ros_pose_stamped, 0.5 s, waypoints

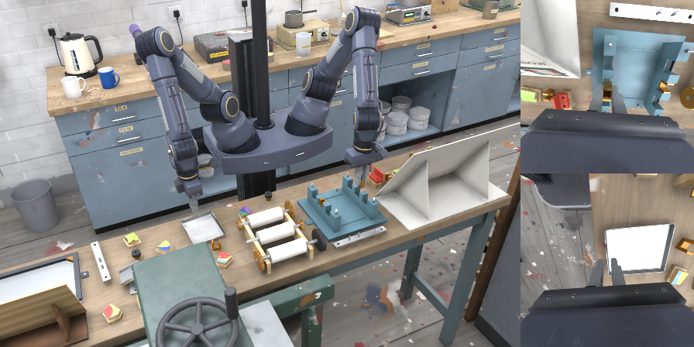R 282 -387 59, 0 0 -100, 100 8 0, 13. L 463 139 116, 0 0 -100, -1 -100 0, 14. Base. Camera 1437 -579 964, -77 29 -57, 38 92 -5
right_pose: {position: {x: 0.2820, y: -0.3873, z: 0.0594}, orientation: {x: -0.679, y: -0.734, z: -0.001, w: 0.001}}
right_gripper: {position: 0.0135}
left_pose: {position: {x: 0.4627, y: 0.1394, z: 0.1162}, orientation: {x: -1.000, y: 0.005, z: -0.001, w: 0.002}}
left_gripper: {position: 0.0144}
base: {forward: 0.0000, left: 0.0000, turn_left: 0.000}

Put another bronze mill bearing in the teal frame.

right_pose: {position: {x: 0.2830, y: -0.3881, z: 0.0302}, orientation: {x: -0.682, y: -0.731, z: -0.001, w: 0.001}}
left_pose: {position: {x: 0.4623, y: 0.1396, z: 0.1009}, orientation: {x: -1.000, y: 0.000, z: 0.002, w: 0.000}}
left_gripper: {position: 0.0000}
base: {forward: 0.0002, left: 0.0002, turn_left: 0.000}
